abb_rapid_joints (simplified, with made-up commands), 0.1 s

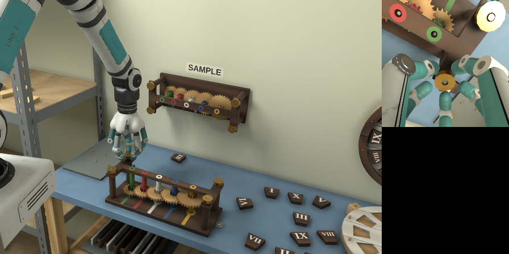R joints 20 30 115 0 35 -71, 508 -162 128, -1 0 -100, 63 78 0, 38, tips 0 -27 146, 25 -8 146, 16 22 146, -16 22 146, -26 -8 146. Torso joints 778. Base. Camera -422 -462 688, 90 10 -43, 14 -99 6
MoveAbsJ [19.8,30.4,114.7,-0.3,35.0,-70.9], v10, fine, tool0;
g_MoveTo 37.5;
Set_thumb [0.0,-26.6,146.1];
Set_index [25.2,-8.2,146.5];
Set_middle [15.9,21.7,146.2];
Set_ring [-15.8,21.7,146.3];
Set_little [-25.9,-8.2,146.1];
Set_torso [777.9];
Set_base [0.0,0.0,0.0];

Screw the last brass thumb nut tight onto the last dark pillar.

MoveAbsJ [19.8,30.4,114.8,-0.5,34.9,-96.6], v10, fine, tool0;
g_MoveTo 37.9;
Set_index [25.1,-8.2,146.5];
Set_middle [16.4,22.3,146.2];
Set_ring [-16.0,22.3,145.9];
Set_little [-26.5,-8.3,146.1];
Set_base [-0.1,0.2,0.0];
